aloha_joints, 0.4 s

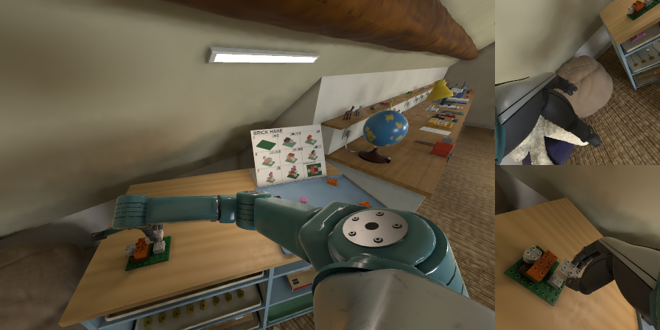R joints 68 27 -59 89 21 -99 83, 620 -213 86, 0 0 -100, 77 -64 0, 25, tips 15 27 124, 24 68 125, 7 68 125. L joints -2 64 34 123 75 -81 2, 431 419 193, 0 0 -100, -96 29 0, 96, tips 15 12 123, 21 -106 124, 4 -106 125. Torso joints 209. Base. Head -55 30. Camera 162 -74 567, 49 -71 -51, -82 -57 0
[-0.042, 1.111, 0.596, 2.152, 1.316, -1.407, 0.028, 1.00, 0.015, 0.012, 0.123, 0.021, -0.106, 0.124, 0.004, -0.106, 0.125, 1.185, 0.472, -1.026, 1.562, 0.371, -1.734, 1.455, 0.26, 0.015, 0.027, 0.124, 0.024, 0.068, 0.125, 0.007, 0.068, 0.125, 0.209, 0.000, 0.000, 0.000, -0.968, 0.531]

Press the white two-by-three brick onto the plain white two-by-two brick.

[-0.042, 1.110, 0.597, 2.152, 1.317, -1.407, 0.027, 1.00, 0.015, 0.012, 0.123, 0.021, -0.106, 0.124, 0.004, -0.106, 0.125, 1.173, 0.462, -1.031, 1.546, 0.356, -1.712, 1.464, 0.11, 0.019, 0.059, 0.111, 0.022, 0.051, 0.120, 0.006, 0.052, 0.119, 0.209, 0.000, 0.000, 0.000, -0.968, 0.532]
